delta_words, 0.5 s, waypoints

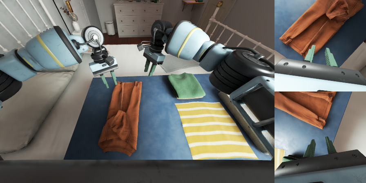R 65 347 422, -20 97 -15, -53 2 85, 34. L -133 341 321, 16 96 -23, -87 2 -49, 34. Base. Head 0 52. Camera 1232, 0 78 62, 100 0 0

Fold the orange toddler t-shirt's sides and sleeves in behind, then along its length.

R left 24 down 14 near 10 tipnear 6 cw 17 tipleft 5 L down 14 away 43 tipnear 8 ccw 32
